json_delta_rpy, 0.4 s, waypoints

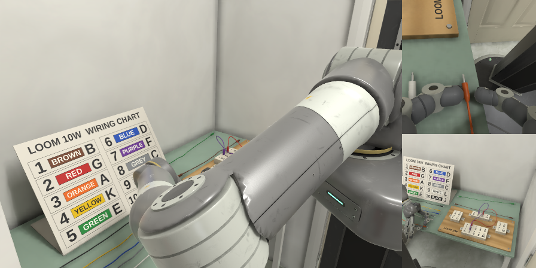R 218 -247 11, -66 -18 -72, -38 91 12, 13, tips 0 -19 157, 30 122 159, 0 17 160, -30 124 157. Base. Camera 464 377 562, -27 -88 -38, -96 29 1

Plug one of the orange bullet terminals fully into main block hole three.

{"arm": {"position": {"x": 0.4, "y": 0.2, "z": -3.8}, "grip": 0.05, "thumb": {"thumb_x": 0.0, "thumb_y": 4.5, "thumb_z": 0.7}, "index": {"index_x": 0.0, "index_y": 3.0, "index_z": -2.0}, "middle": {"middle_x": 0.0, "middle_y": -5.0, "middle_z": 0.0}, "ring": {"ring_x": 0.0, "ring_y": -0.5, "ring_z": 0.6}}}
